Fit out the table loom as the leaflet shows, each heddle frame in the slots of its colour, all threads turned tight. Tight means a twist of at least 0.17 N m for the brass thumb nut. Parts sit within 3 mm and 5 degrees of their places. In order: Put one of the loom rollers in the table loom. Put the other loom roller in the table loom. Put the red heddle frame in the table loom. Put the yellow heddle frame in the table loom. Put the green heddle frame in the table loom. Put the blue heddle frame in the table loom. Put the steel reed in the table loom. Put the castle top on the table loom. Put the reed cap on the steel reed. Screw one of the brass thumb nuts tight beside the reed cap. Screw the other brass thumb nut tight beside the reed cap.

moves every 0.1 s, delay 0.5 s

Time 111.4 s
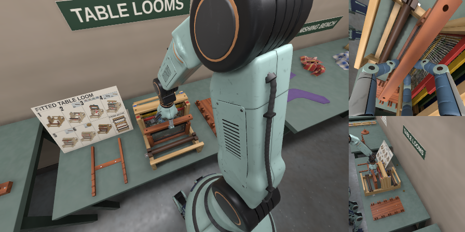C554 R491645346500600499462501593034t500473647i520513645m480513646e521515299 E469554

hold
hold
R500504500
R500508500
R500510500499500499500
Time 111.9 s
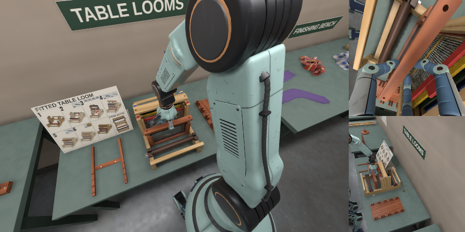C554 R491647346502600500463501593034t500473647i520513645m480513646e519516300 E469554

R500510500
R500509500
R500509499
R500506499499500500500
hold
hold
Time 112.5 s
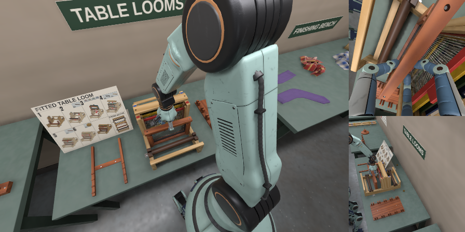C554 R491650346503600500463501593034t500473647i520513645m480513645e518518302 E469554

Rt500504498i500498499m501498499
Rt500501500i500499500m500499500
Rt500499500i501501500m499501500
Rt500497500i503502500m497502500
Rt500495500i505502500m495502500
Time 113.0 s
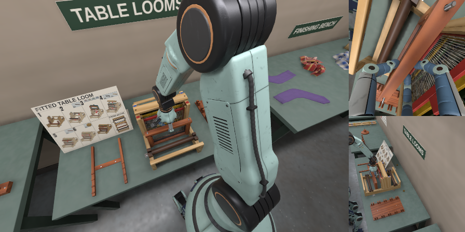C554 R491654346503600499463502593033t500473647i519513645m481513645e517520305 E469554

Rt500495500i508502501m492502501
hold
Rt500499500
Ri502501501
hold
Ri501500501
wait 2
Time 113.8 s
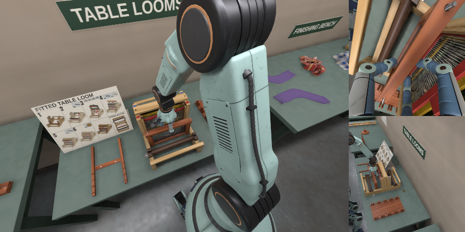C554 R491654346503600499463502593047t500467647i526516645m474516646e517520305 E469554

R500487501
R499473501t500501500i499499500
R499461500t500505499i495497499m504498500
R500454499t500505500i496498500m503498501
R501452499t500501500i499500500m500500501
R500455500t500503499i496497499m503498499
R500465500t500501500i500499500m501499500
R500476500t500504499i495497498m505497498
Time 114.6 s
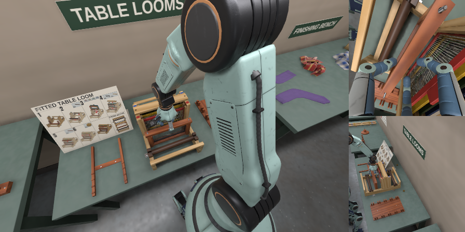C554 R491648346503600499463502593049t500467647i528516647m472516646e519517301 E469554

R500488500t500505499i494497498m507496498
Rt500505499
Rt500500501i500500501m500500501
Rt500497501i504502502m496502502
B501500500
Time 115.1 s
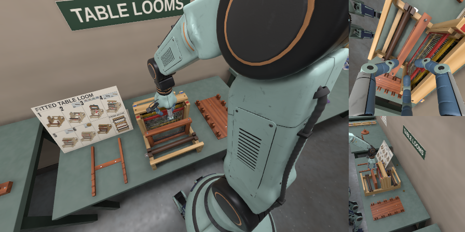C554 R491625346503600499463502593039t500472646i524513646m476514646e527510288 E469554

Ri503502501 B509500500
B522500500
B531500500
B527500500
B514500500
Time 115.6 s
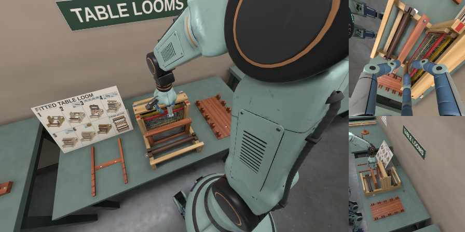C554 R491622346503600499463502593032t500475646i520512646m480512646e528509287 E469554

hold
hold
hold
hold
hold
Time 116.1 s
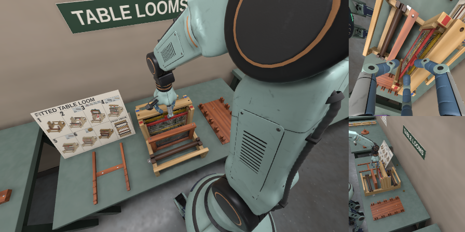C554 R491622345503600498463503593037t500473646i523513646m477513646e529509285 E469554

hold
hold
hold
hold
R504501512500495500500
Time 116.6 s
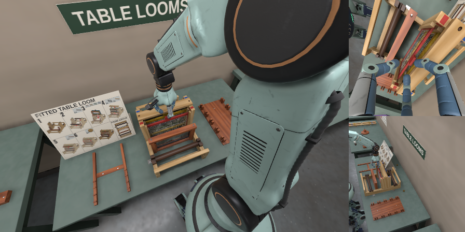C554 R491622346503600499463502593037t500473646i523513646m477513646e528509287 E469554

R508501524500489500500
R511502532500485500500
R512503536500483501500
R512503536500482501500
R512502536500482500500
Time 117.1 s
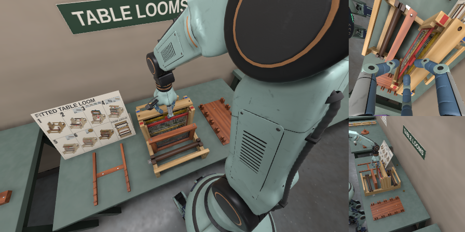C554 R491622346503600499463502593037t500473646i523513646m477513647e528509287 E469554

R512503537501482500500
R512505537501482500500
R513507537500482500500
R513510537500482500500
R512513537501483501500
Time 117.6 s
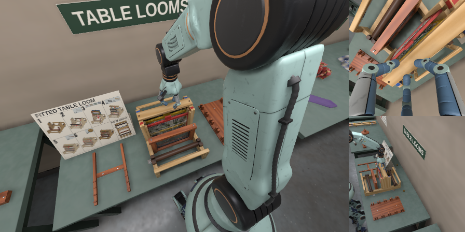C554 R497623363502600499439502579037t500473646i523513646m477513647e526513297 E469554

R512516537501483501500
R512520537501482500500
R512525537501482500500
R512531536500483500500
R512536535500483501500
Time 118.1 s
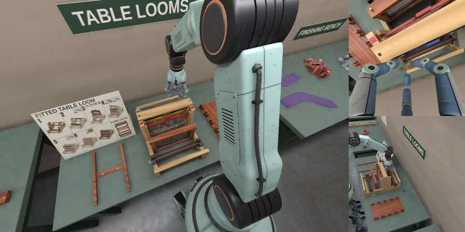C554 R503626383502600499416503554037t500473646i523513646m477513647e525521311 E469554

R511540533501484501500
R510541531501485500500
R510543530501486500500
R509544528501487500500
R508544526501488501500
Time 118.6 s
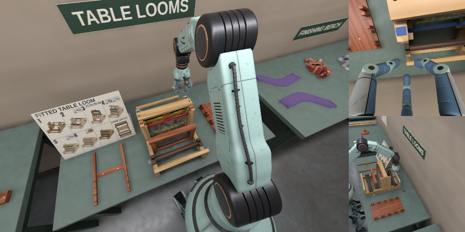C554 R510638403502600499403502524037t500473646i523513646m477513647e526535328 E469554

R507543523501489501500
R506536518501491500500
R504527513501494500500
R502515507501497500500
hold
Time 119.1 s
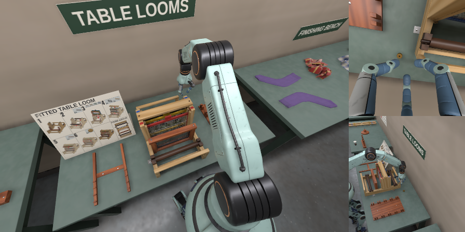C554 R516661420501600499400501496037t500473646i523513646m477513647e527558344 E469554

hold
hold
R500508499
R500517498i499499500m501499500
R501523497t500504499i495497498m505497498
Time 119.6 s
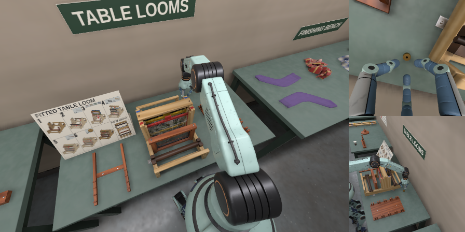C554 R519678428500600499402500482037t500473646i523513646m477513647e529577351 E469554

R501524497t500499500i500499500m501500500
R500521498t500503499i496498499m504498499
R500515499t500499501i502501501m499501501
R500508500t500503499i497498499m503498499
Rt500505499i495497498m505497498
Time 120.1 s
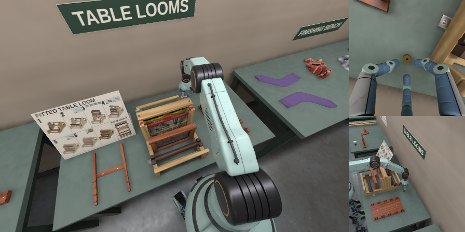C554 R519683428500600500402500482037t500473646i523513646m477513646e529580352 E469554

Rt500500501i501501501m498501501
hold
Rt500497501
R500499500
R500499500t500505500i496498500m504498500
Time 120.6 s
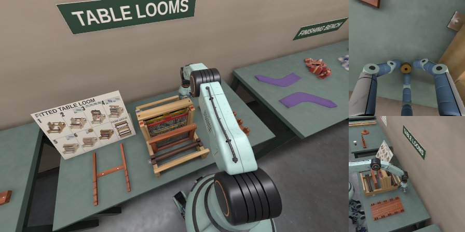C554 R519691427500600500402500482032t500475646i521512646m480512646e529585353 E469554

R500499500t500505500
Rt500505500i495497500
Rt500505500i496497500m504497500
Rt500505500i496497500m504498500
Rt500501500i495497500m502499500
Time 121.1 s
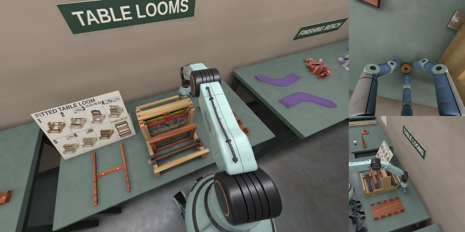C554 R519690427500600500402500482033t500475647i521512647m479512647e529584353 E469554

Rt500502498i496498498m503498498
Rt500506497i493496496m507495496
Rt500506497i495497496
Rt500505499i496498498m505497498
hold
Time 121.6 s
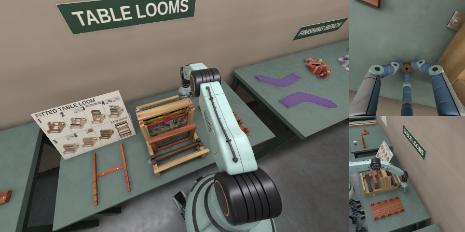C554 R519690427500600500402500482021t500482647i516509647m484510647e529584353 E469554

hold
R500487498t500504498i496497498
R500474495500498500500
R501463488500495500500
R502458480500492500500
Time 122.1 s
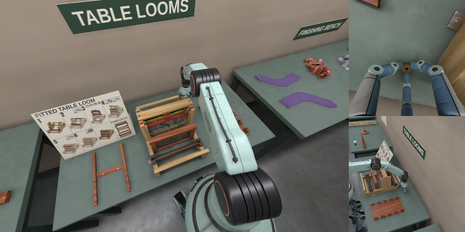C554 R519690427500600500402500482020t500482647i515509646m484509647e529584353 E469554

R502455477499490500500i495497497m505496497
R502454475499489500500t500505498i494496497m506496497
R502454475499489500500t500506498m507495497
R502454475499490500500
R502454474499489500500
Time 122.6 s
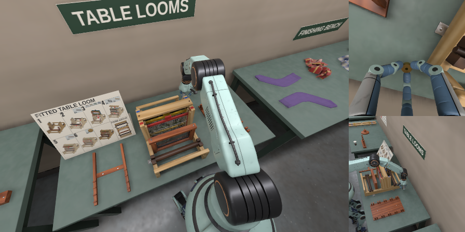C554 R519678424500600500403500477020t500482647i515509647m484509647e529574350 E469554

R502456474499489500500
R502457472499488499500
R502457470500487499500
R502461466500485500500
R503467463499484500500
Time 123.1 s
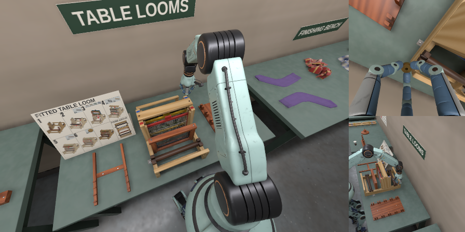C554 R520653410500600500409500458019t500482647i515509646m484509647e530547338 E469554

R503475461499483500500
R503483460499483500500
R503490460499483500500
R503495459499482500500
R503500459499482500500
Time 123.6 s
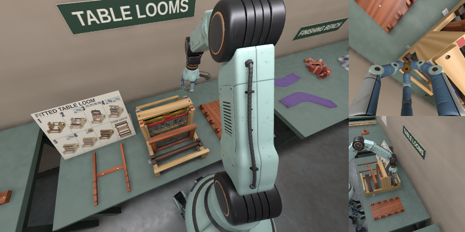C554 R521631394500600501423501437019t500482647i515509646m484509647e531526321 E469554

R503505460499483499500
R503515461499483499500
R503524462500483500500
R503532464500485500500
R502535468499487500500
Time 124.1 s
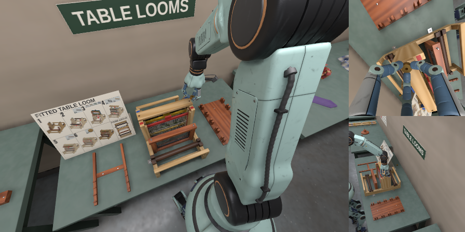C554 R523625372500600501447501415019t500482647i515509646m484509647e533514301 E469554

R501531476499489500500
R501524484500492500500
R501514491
hold
hold
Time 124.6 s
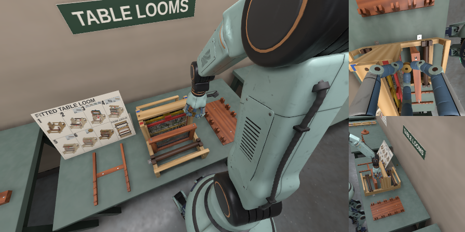C554 R525636351501600501475501403019t500482647i515509646m484509647e534510292 E469554

hold
R501502502
R502506503
R502507502499500501500
R500507501t500506497i495497498m507494496
R500504500500500500500
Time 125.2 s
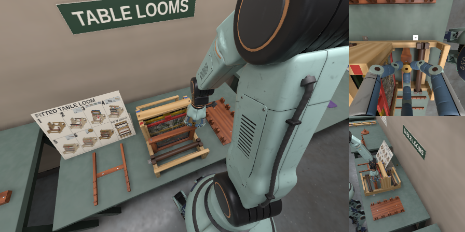C554 R525645345501600500484500401019t500482647i515509646m484509647e533511295 E469554

hold
hold
R500501500500523500500t500507497i494495497m509493495
R500500500500546500500t500508496i492494496m511492494
R500500500500554500500t500509496i491494496
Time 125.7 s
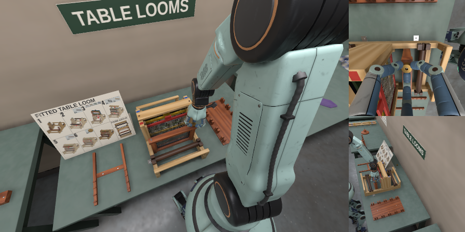C554 R526648345500600499484499401019t500482647i515509646m484509647e533512298 E469554

R500500500499555500500
R500499500499555500500m510491494
R500499501499555499500i490495495
R500500500500555499500
R500500500500555500500
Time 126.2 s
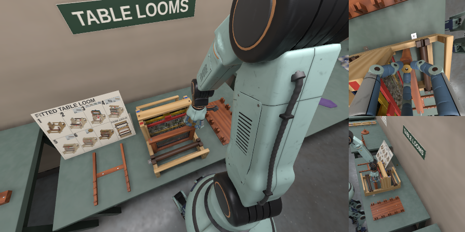C554 R526648345500600500453500412019t500483646i515508646m485509646e533512298 E469554

R501499500500555500500
R501499501499555500500
R500500500499555500500
R501500500500555500500
R501499500500555500500
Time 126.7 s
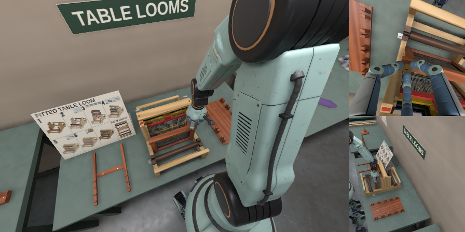C554 R525648345500600499400500495019t500483646i515508647m485509646e533512298 E469554

R500499500500556500500
R500500500499555500500
R501500500499555500500
R501499500500555499500i489496495
R500499500500555499500
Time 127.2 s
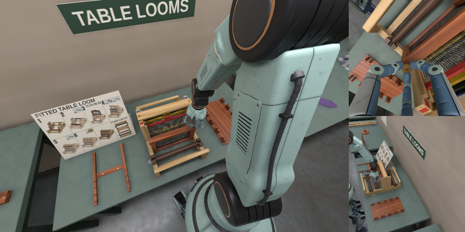C554 R526648345499600499444500583019t500483646i515508647m485509646e533512298 E469554

R500500500500556500500
R501500500500556500500
R500499500500555500500
R500499500500555500500
R500500500500555500500
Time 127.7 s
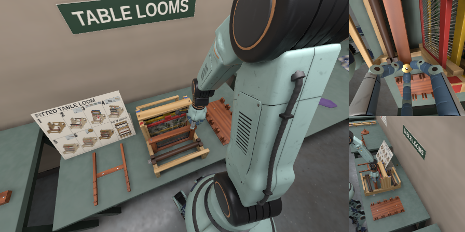C554 R526648345499600499543501590019t500482646i515508647m485509646e533512298 E469554

R500500500499555500500
R500499500499555500500
R500500500500555500500t500507497i492497497m507493496
R500500500500554499500t500502499i497499499m503498499
R500499500500547499500t500499500i501500500m499500500
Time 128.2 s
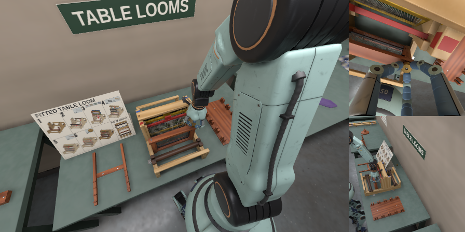C554 R526648346499600500600501508019t500482646i515508646m485509646e533512298 E469554

R500500500500510500500t500497500i503501500m498502500
R500500500500468501500t500496500i503502500m497501500
R500500500500448500500t500497500
R500500500500445500500i502502500m499500500
R500500500500444500500
